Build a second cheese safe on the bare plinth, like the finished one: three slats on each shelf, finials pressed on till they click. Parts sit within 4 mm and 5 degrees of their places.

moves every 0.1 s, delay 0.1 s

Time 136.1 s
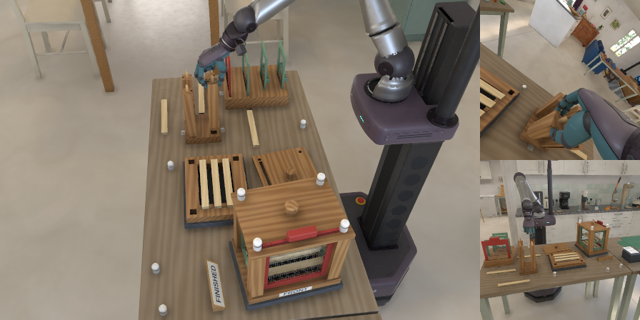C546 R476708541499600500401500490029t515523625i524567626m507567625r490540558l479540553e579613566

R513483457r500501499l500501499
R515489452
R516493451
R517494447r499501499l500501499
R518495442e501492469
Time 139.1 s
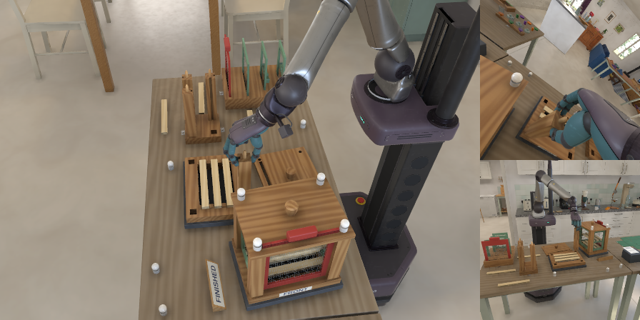C546 R500709454500600500400500491029t515523625i524567626m507567625r490542556l478542551e571611522

hold
R500500501500501499500
R499502502500502499500
R499503502
R499502501
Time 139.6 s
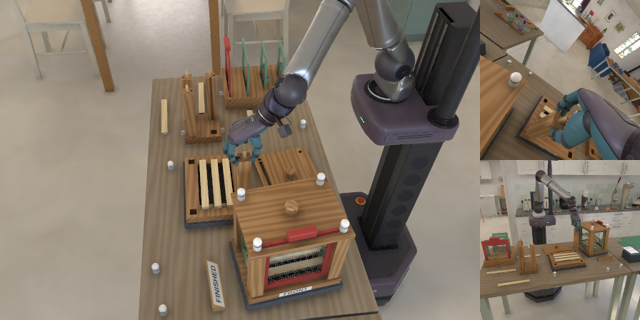C546 R499710454501600500400501492029t515523625i524567626m507567625r490542556l478542551e570611522

R500502501
R501504501
R501508501
R501511501
R501513501
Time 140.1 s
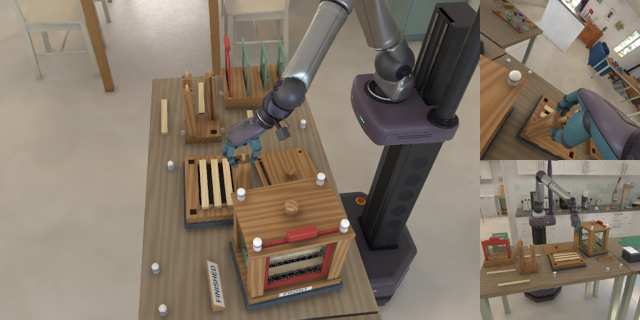C546 R499712454501600500400501493029t515523625i524567626m507567625r490542556l478542551e569612520

R502512501
R501508502
R501503502
hold
hold
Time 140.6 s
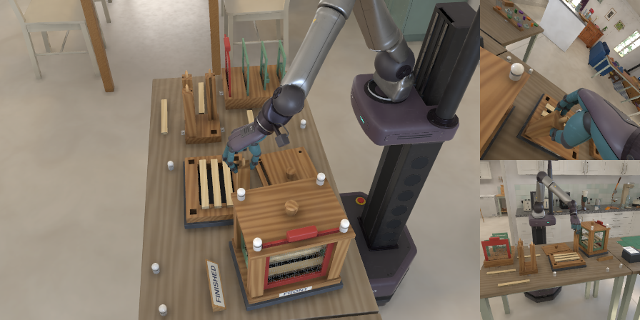C546 R499716454501600500400501492029t515523625i524567626m507567625r490542556l478542551e568613519

hold
Rt502517496i499490498m499493498r500501500
R501499501t501506499i500497499m500498499
R501498501t500499500i500501500m500501500r500499500
R501496501t500497500i500503500m500503500r500499500
R501488501t500495500i500505500m500505500
R500478502t500491500i500512500m500510500r500500503l500498504
R498465508t500494500i500509500m500508500r500499504l500499503e510491515
R494457516t500497500r500499507l501498506e513489521
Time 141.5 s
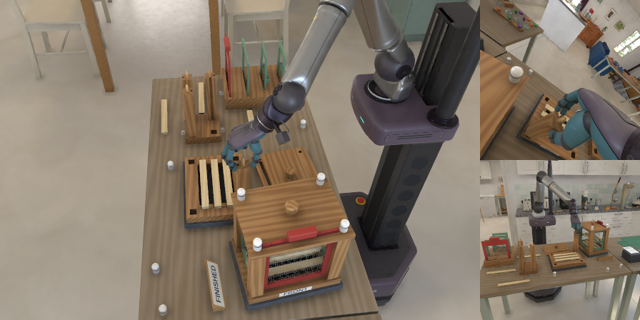C546 R499712455501600500400501492045t515516625i524576626m507576625r490541558l478541553e570611522

R485460532m500501500l501500503e514489526
R478471546t500501500r500500504l500500503e512491528
R472484557i500499500r500500502l500500502e507494529
R470492561r500500502e504497529
R470497563e501500528
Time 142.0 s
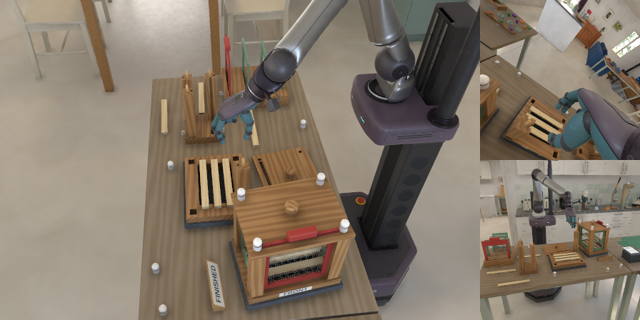C546 R491699471501600500400501492049t515515625i524579626m506578625r490540565l478540558e575608534

R470498563l501500501e499503528
R469498563e496505529
R469498563500499501500e494507530
R469498563l500499501e492509532
R470499563
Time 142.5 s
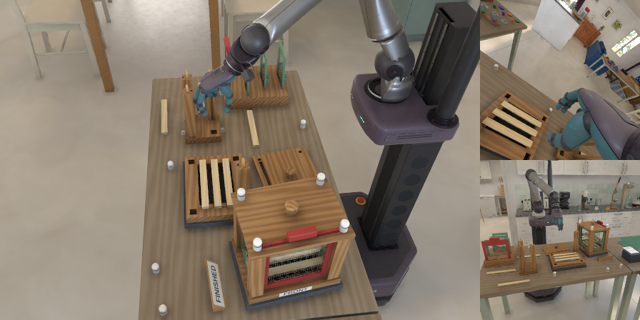C546 R477698499501600500400501492048t515515625i524578626m506578625r490540566l479540559e573610547

R470499563
R470499563
R470500562
R470503562
R472509558500499500500e485526534
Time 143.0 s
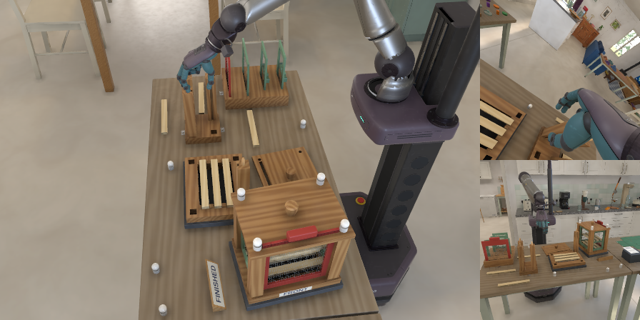C546 R464698526500600500400500491048t515515625i524578626m506578625r490540566l479539560e569617561

R475516552e484527531
R483522537e486523522
R491523521500500501500e489516512
R497519508
R500512502
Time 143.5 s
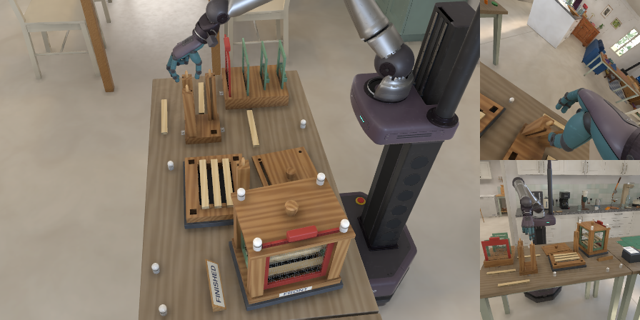C546 R455706544501600500400500490048t515515625i524578626m506578625r490540566l479539560e563626570

R501506500
R501504500
R501502500
hold
hold
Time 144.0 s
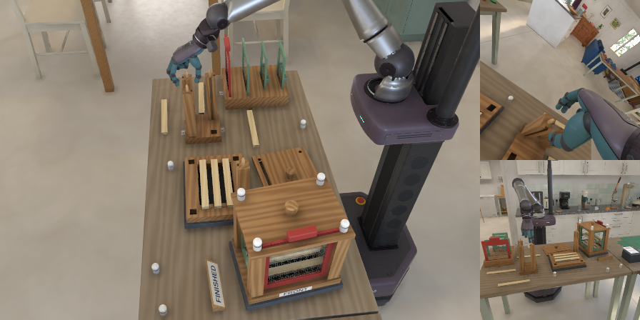C546 R455709544500600500400500491048t515515625i524578626m506578625r490540566l479539560e563626570

hold
hold
R501499499
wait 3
R502509498
R501518497
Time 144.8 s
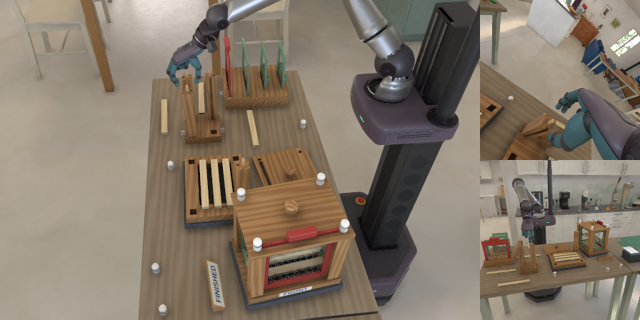C546 R455709543500600500400500491048t515515625i524578626m506578625r490540566l479539560e562626570

R501526497
R501525497
R501520499
R501513500
R501507500
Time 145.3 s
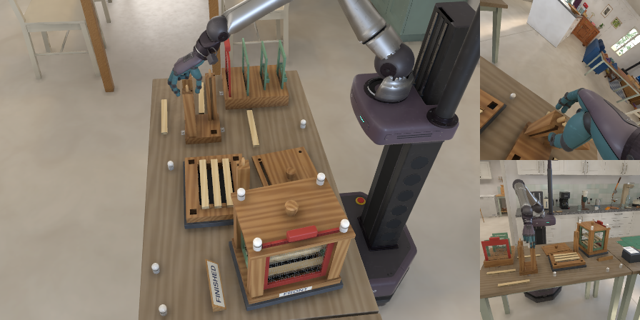C546 R455719543500600500400500491048t515515625i524578626m506578625r490540566l479539560e559629569

R501503499
hold
R502500500
hold
hold
hold
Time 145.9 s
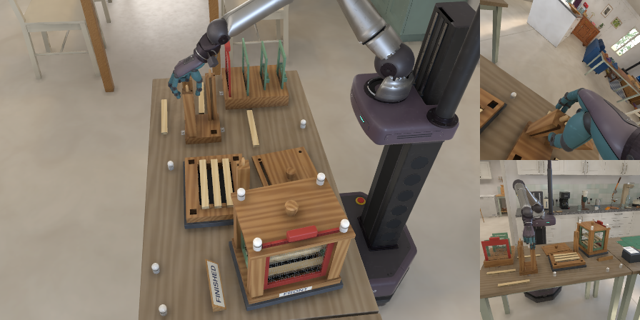C546 R455720543500600500400500491048t515515625i524578626m506578625r490540566l479539560e559629568

Rt500505500i500494500m500495500
hold
Rt500505500i500493500m500495500
Rt500505500i500493500m500495500
Rt500505500i500493500m500495500
Rt500505500i500492499m500495500
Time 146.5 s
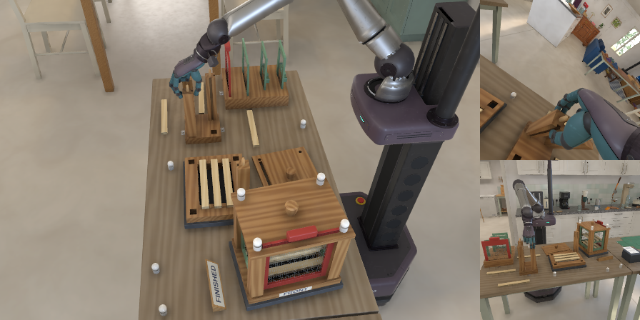C546 R455720543500600500400500491034t515522625i524569626m506571625r490540566l479539560e559629568

Rt500500499i500497499m500495500
Rm500495500
Rt501506499i499496499m500499499
Rt502516497i499492498m500497498r500500498l500501498
Rt502524495i498489497m499494497r500500497l501500497
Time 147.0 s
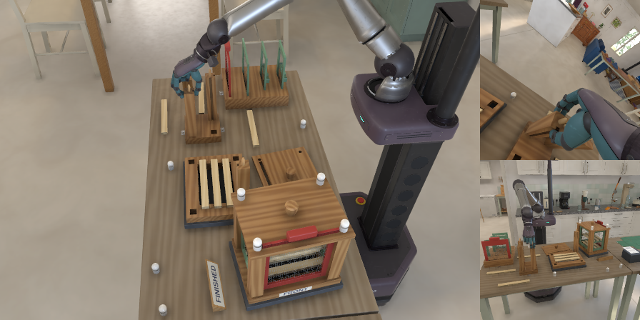C546 R455720543500600500400500491030t514521624i524566626m506567625r490540566l479539560e559629568

Rt502524494i498487497m499491497l501501497
Ri498486496r500500497l501501497
R501497500r500500497
R501495500l500500498
R501490500r500500497l500500498
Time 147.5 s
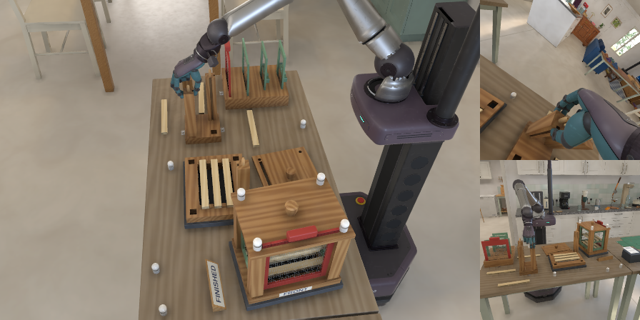C546 R455720543500600500400500491027t514524624i524566626m506567625r490540561l479540555e559629569

R501484500
R501474497r500501497l500501498
R501467494
R502465485e507490494
R504468475r500501498l500501498e505490489
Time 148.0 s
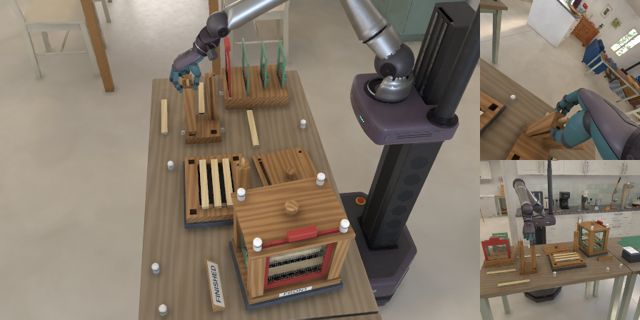C546 R455711541500600500400500491027t514524624i524566626m506566625r490541558l478541552e562625567

R505475464
R505482456
R506489452
R506493449
R506494445
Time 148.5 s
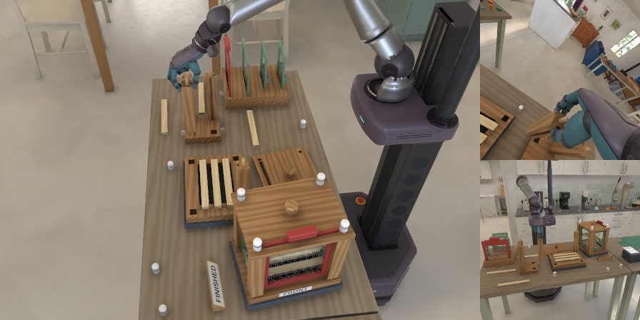C546 R456703524500600500400500491027t514524624i524566626m506566625r490542556l478542551e562621557

R507494440e491496468
R507494437e491498467
R508495436e490500466
R507495435e490502465
R508495435e490505464
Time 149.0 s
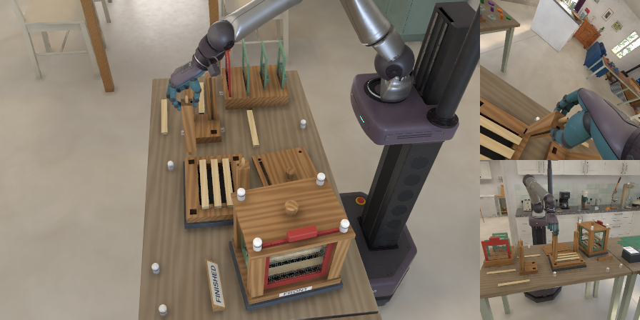C546 R458701497500600500400500491027t514524624i524566626m506566625r490542556l478542551e558620543

R508494436e490507464
R508495436e490509463
R508496436e489511462
R507499436e488514461
R507505441
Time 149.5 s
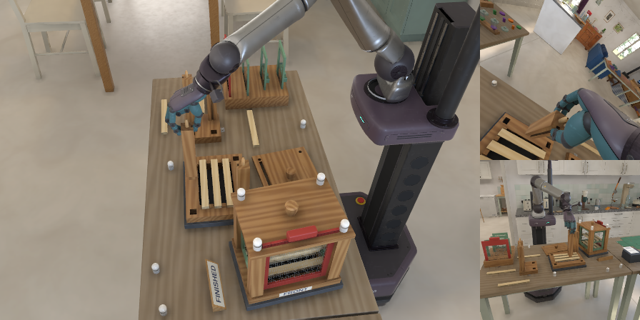C546 R461699469500600500400500491027t514524624i524566626m506566625r490542556l478542551e554623527

R506513448
R505519465
R503521480
R502517493
R501511499
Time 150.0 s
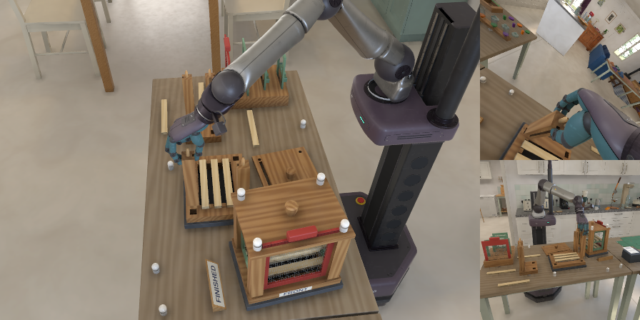C546 R462706451500600500400500491027t514524624i524566626m506566625r490542556l478542551e550629516

R502506500
hold
hold
R501499502
hold
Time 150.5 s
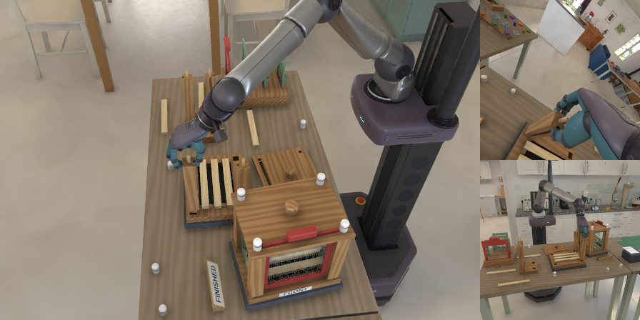C546 R463709450500600500400500491027t514524624i524566626m506566625r490542556l478542551e550630516

hold
Rt504522494r499501500
hold
hold
hold
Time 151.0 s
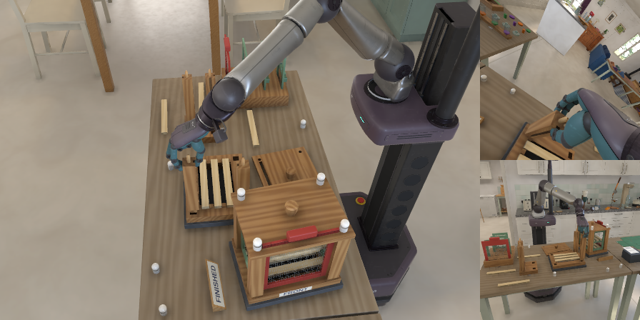C546 R463709450500600500400500491027t514524624i524566626m506566625r490543556l478542551e550630516

R501498502
hold
hold
R499500502500499499500
R497501503
R497502503500499499500
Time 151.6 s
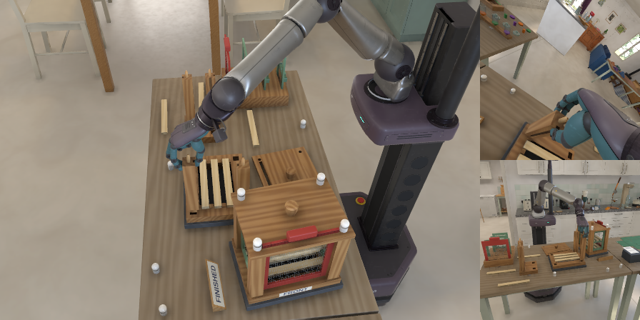C546 R462709451501600500401501490027t514524624i524566626m506566625r490543556l478542551e550630516

R499503502
R501503501
R501504501
R501508501
R501511501
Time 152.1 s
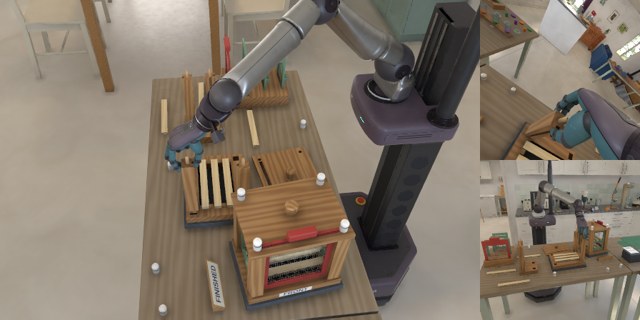C546 R461712451501600500401501489027t514524624i524566626m506566625r490543556l478542551e549631516

R501513501
R501512501
R501508501
hold
hold
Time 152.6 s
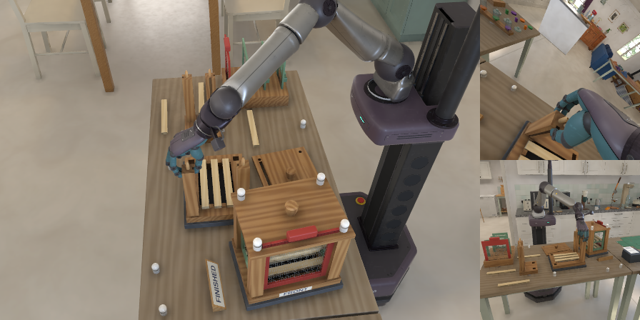C546 R461716451501600500401501489027t514524624i524566626m506566625r490543556l478542551e548633515

hold
R501499502t501511497i499493498m500496498
R501498502t501500500i500499500m500499500
R501497502t500498500i500502500m500502500
R501495501t500497500i500504500m500504500
R501488501t500491500i500513500m500511500r500499502l500499501
R501480502t500491500i499512499m500511500r501497503l501497503
R501466506499502500500t501495500i499507499m500507500r500498506l500499504e505491509
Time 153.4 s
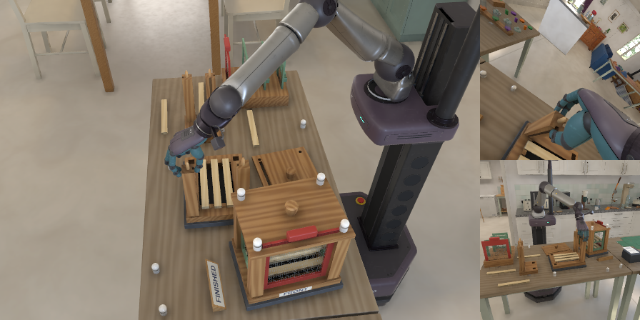C546 R461714451501600500401501490043t514517625i524575626m506574625r490542557l478541551e548632515

R500457514500505500500t501500500r500499504l501499503e508487511
R499459530500511500500i500499500r500500503l501500506e511484513
R497470544500517500500t500501500r500500502e513483513
R497483554500521500500r500500502e512485513
R496492558500523500500r500500502l500500501e510487512
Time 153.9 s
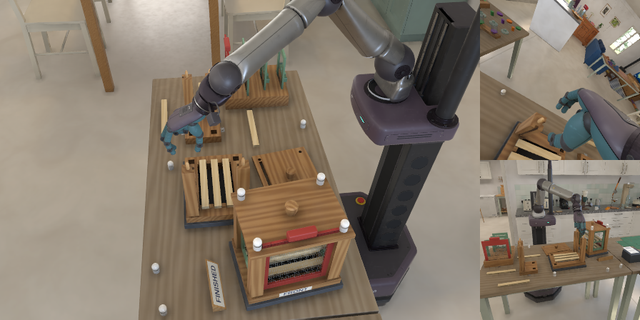C546 R461700462501600499400501504048t515515625i523578625m506578625r490540563l479539559e554625521

R496496559501523500500r500500502e508490510
R496498558501523500500r500500502e506492509
R496499558501523500500
R496499558500523500500
R496498558500523500500
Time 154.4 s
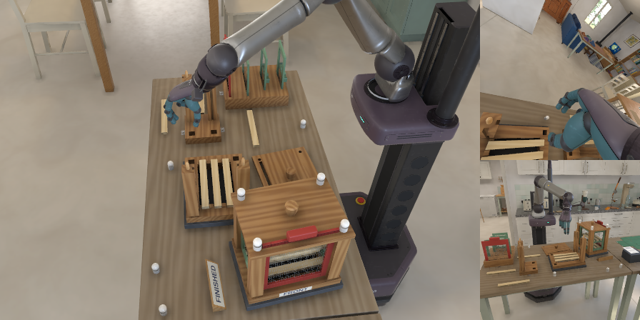C546 R459698487501600500408501538048t515515625i524578625m506578625r490540566l479539559e557620526

R497499558500523500500
R497499558501523500500
R496499558501523500500e496503510
R496498558501523500500
R496499558500523500500
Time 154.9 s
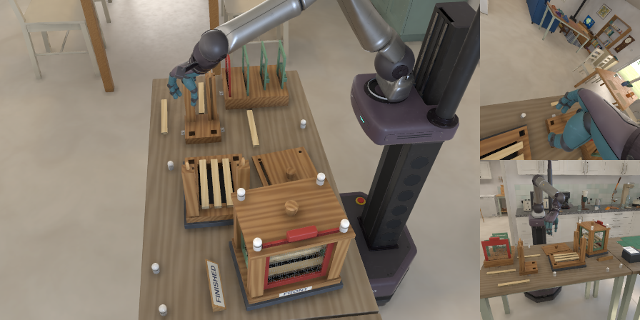C546 R457698512501600500427501568048t515515625i524578625m506578625r490540566l479539559e557620529

R496499558500523500500
R496499558500523500500
R496498557501523500500
R496499558501523500500
R497501558501523500500e485516513
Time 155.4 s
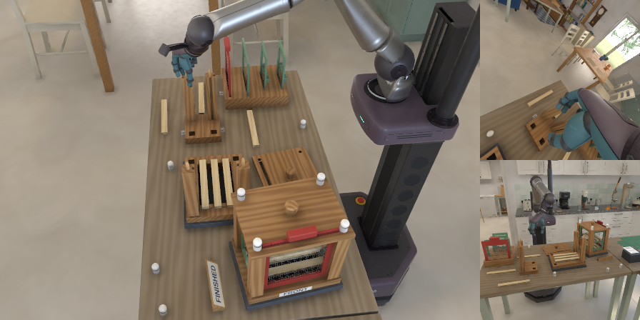C546 R455698537501600500455500589048t515515625i524578625m506578625r490540566l479539559e553624533

R497503557500523501500e483519515
R497509554500522501500e482522515
R497516549500520500500e481524512
R498522534500514500500e484521509
R499523521500508500500
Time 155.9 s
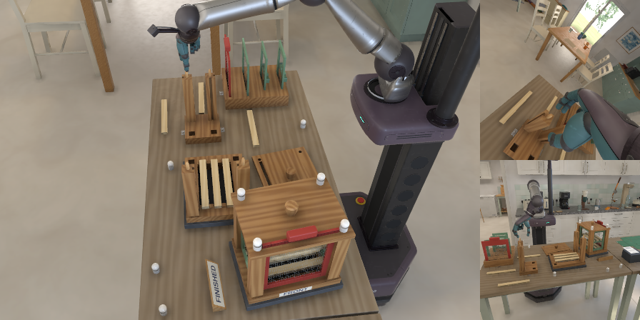C546 R453702560500600500486500599048t515515625i524578625m506578625r490540566l479539559e546632539

R500519508
R501512503
R501507500
hold
R501502500
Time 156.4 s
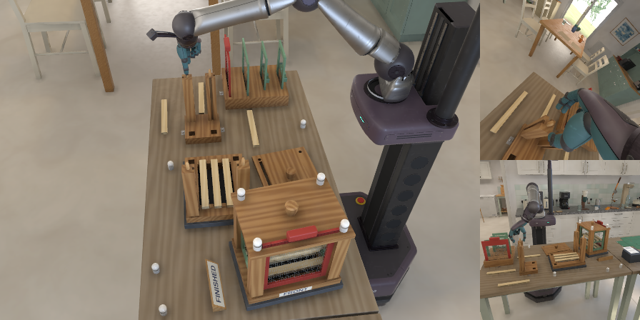C546 R453709564500600500490500600048t515515625i524578625m506578625r490540566l479539559e544635540

hold
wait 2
R502499500
hold
R501504500
R500513498
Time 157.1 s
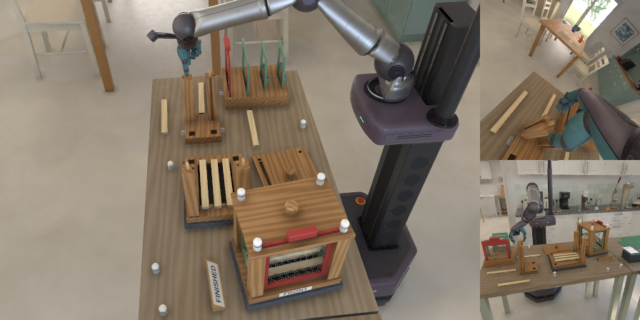C546 R453709564500600500490500600048t515515625i524578625m506578625r490540566l479539559e544635540

R500522498
R500526498
R501523499501501501500
R501516500
R501509500
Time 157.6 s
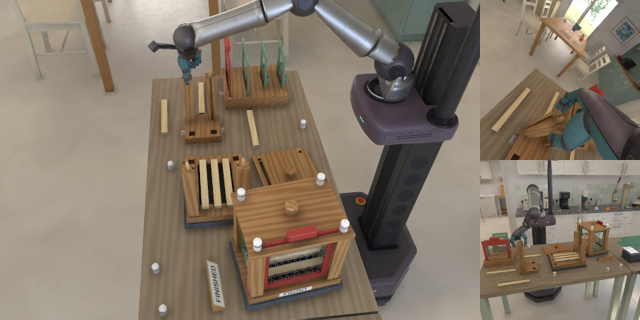C546 R452719563500600500491500600048t515515625i524578625m506578625r490540566l479539559e542638539

R501504501500500500500
R501502501
hold
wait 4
R501499499
hold
